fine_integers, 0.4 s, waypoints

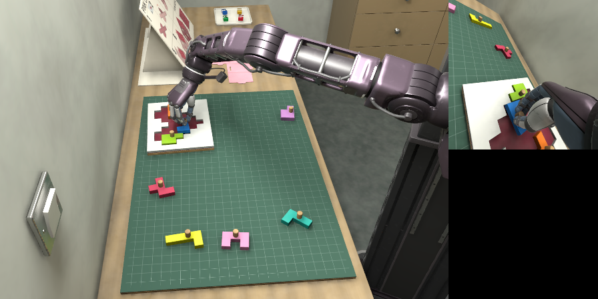R 50 -710 51, -2 4 -100, 90 -43 -3, 5, tips 12 30 105, 20 46 105, 6 48 105, -8 34 52, -18 34 47. Base. Camera 859 -207 788, -67 -32 -67, -42 91 -1
4954,-71015,5132,-26245,-16509,-44,473,1208,2972,10476,1987,4629,10535,557,4780,10545,-799,3439,5191,-1782,3350,4713,0,0,0

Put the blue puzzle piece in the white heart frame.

4973,-70872,4203,-26139,-16664,-63,0,1220,3492,10330,1908,4377,10465,548,4550,10437,-802,3445,5178,-1765,3357,4714,8,-10,5
